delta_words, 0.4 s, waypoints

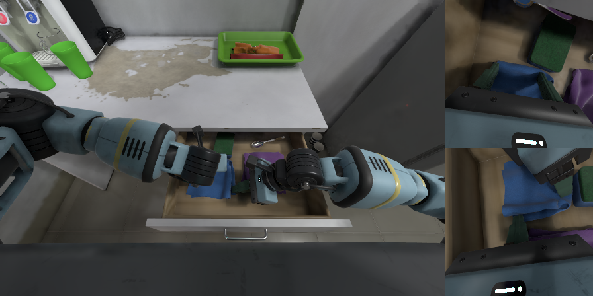R 43 478 156, -65 76 3, 0 -4 100, 0. L -44 476 252, 0 86 50, 100 0 0, 80. Base. Head 0 57. Camera 495, 0 84 54, 100 0 0

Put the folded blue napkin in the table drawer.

R down 2 near 3 tipaway 0 L down 1 away 1 tipaway 0 B500500500 E499499
